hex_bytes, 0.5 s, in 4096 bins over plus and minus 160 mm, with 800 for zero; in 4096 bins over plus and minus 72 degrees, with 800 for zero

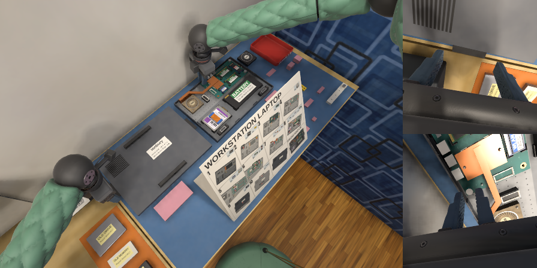R -13 739 597, 0 100 0, 54 0 -84, 19. L -318 726 145, 0 100 0, 71 0 -70, 80. Base. Camera 793, -2 90 43, 100 2 0

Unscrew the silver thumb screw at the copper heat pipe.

7FB7F9872800800800D3C7FB7FC80480080080045B800800800
